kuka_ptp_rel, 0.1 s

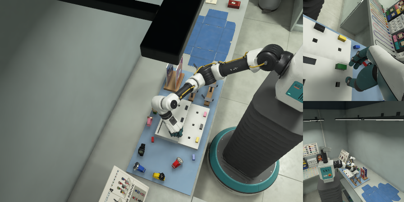R joints 19 45 87 81 -98 -85, 429 -404 100, 11 -2 -99, 4 100 -2, 28, tips 15 25 124, 23 68 126, 6 68 125, -10 40 66, -21 39 59. Torso joints 450. Base. Camera 870 -93 1397, -34 -36 -87, -63 77 -7

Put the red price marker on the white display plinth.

PTP_REL {A1 0.00, A2 -0.28, A3 0.40, A4 -2.33, A5 2.05, A6 5.87}
GRIP(27.9)
